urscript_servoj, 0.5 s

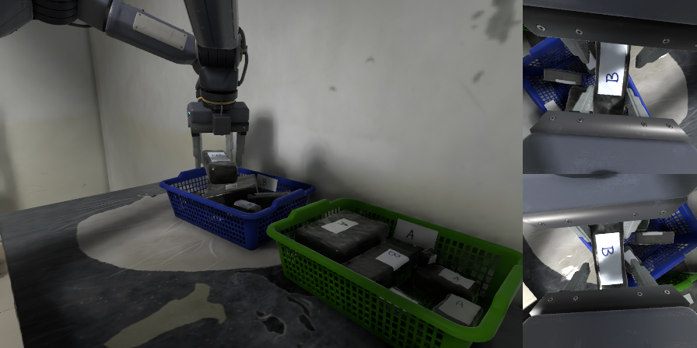R joints -15 64 24 68 -39 53 -14, 568 97 186, 12 23 -97, 89 -45 1, 76. L joints 9 58 21 61 -26 72 -102, 596 152 179, -12 -23 -97, -89 45 0, 56. Torso joints 520. Camera 210 -426 337, 65 71 -28, 74 -67 1
servoj([-0.2652, 1.1120, 0.4123, 1.1824, -0.6754, 0.9333, -0.2518]) # right
rq_move(79) # right
servoj([0.1492, 1.0137, 0.3683, 1.0632, -0.4459, 1.2578, -1.7762]) # left
rq_move(126) # left
set_torso([0.520])

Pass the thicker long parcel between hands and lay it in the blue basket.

servoj([-0.2319, 0.9709, 0.3479, 1.2784, -0.6379, 0.9103, -0.0630]) # right
servoj([0.2351, 1.0000, 0.3535, 1.0242, -0.3762, 1.2228, -1.6767]) # left
rq_move(144) # left
